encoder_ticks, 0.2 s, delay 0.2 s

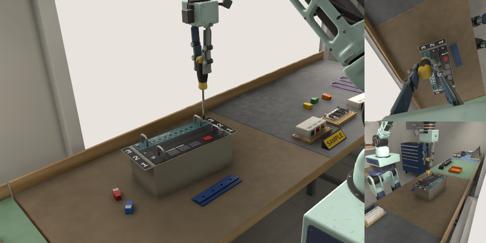R joints 3 44 -19 59 13 79 -101, 636 -128 295, 0 0 -100, -99 14 0, 31. Torso joints 450. Base. Camera -154 602 639, 70 -57 -44, -65 -76 -6
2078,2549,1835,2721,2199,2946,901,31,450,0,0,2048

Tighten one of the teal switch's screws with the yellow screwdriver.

2115,2545,1910,2714,2146,2942,590,0,450,0,0,2048
